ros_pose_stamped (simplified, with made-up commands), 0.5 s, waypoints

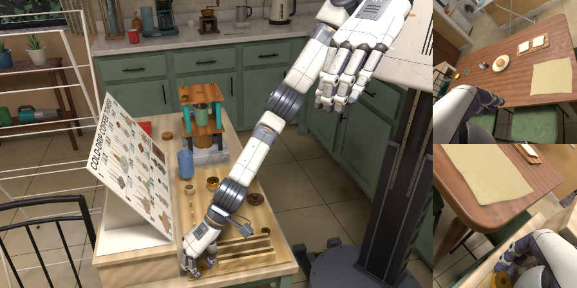R 680 -190 25, 0 0 -100, 98 -18 0, 21, tips 15 26 124, 24 61 126, 6 62 125, -10 40 65, -21 39 59. L 539 57 562, 0 0 -100, -100 0 0, 96, tips 15 12 123, 21 -106 124, 4 -106 125, -13 -107 122, -28 -104 102. Base. Camera 999 305 773, -53 -67 -52, -76 64 -5
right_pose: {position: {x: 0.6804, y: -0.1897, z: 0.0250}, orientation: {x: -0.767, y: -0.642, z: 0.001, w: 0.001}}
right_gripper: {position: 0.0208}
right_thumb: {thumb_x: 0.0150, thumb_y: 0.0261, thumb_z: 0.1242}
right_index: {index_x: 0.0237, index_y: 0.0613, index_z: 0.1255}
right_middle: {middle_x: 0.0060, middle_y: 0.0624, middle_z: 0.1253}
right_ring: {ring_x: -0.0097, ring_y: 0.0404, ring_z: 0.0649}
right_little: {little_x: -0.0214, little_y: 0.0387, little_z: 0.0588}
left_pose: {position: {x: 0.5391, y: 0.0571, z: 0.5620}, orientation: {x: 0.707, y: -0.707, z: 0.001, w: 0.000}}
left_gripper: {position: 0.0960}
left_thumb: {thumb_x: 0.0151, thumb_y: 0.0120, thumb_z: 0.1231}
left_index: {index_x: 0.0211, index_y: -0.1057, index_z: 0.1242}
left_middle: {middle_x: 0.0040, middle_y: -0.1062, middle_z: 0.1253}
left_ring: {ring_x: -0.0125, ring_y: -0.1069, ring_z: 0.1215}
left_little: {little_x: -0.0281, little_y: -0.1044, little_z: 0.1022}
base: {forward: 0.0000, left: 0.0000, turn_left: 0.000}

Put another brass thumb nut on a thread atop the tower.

right_pose: {position: {x: 0.6792, y: -0.1922, z: 0.1165}, orientation: {x: -0.767, y: -0.642, z: 0.001, w: 0.001}}
right_gripper: {position: 0.0058}
right_thumb: {thumb_x: 0.0161, thumb_y: 0.0388, thumb_z: 0.1218}
right_index: {index_x: 0.0229, index_y: 0.0531, index_z: 0.1236}
right_middle: {middle_x: 0.0062, middle_y: 0.0565, middle_z: 0.1232}
right_ring: {ring_x: -0.0096, ring_y: 0.0404, ring_z: 0.0590}
right_little: {little_x: -0.0199, little_y: 0.0398, little_z: 0.0545}
left_pose: {position: {x: 0.5392, y: 0.0570, z: 0.5620}, orientation: {x: 0.707, y: -0.707, z: 0.001, w: 0.000}}
